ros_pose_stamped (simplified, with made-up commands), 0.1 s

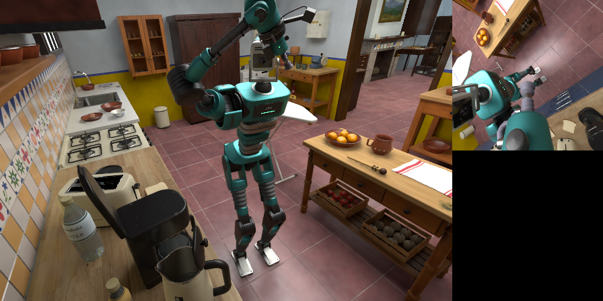R 344 -87 547, -4 55 -83, 89 -36 -28, 40. Camera 906 -494 663, -82 30 -49, 37 93 -5
pose: {position: {x: 0.3438, y: -0.0872, z: 0.5474}, orientation: {x: -0.814, y: -0.503, z: -0.135, w: 0.257}}
gripper: {position: 0.0400}

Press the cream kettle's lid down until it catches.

pose: {position: {x: 0.3616, y: -0.1164, z: 0.5194}, orientation: {x: -0.826, y: -0.508, z: -0.122, w: 0.211}}
